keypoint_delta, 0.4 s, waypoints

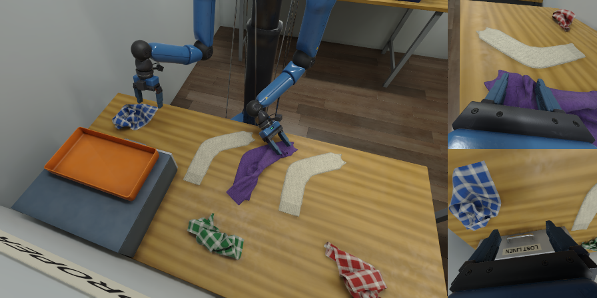R -362 711 712, -11 95 -29, 94 0 -33, 94. L 238 858 545, 58 50 -64, -74 0 -67, 57. Base. Camera 885, -3 84 54, 100 4 0

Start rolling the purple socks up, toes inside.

L509502508487497488514497512 B499501500
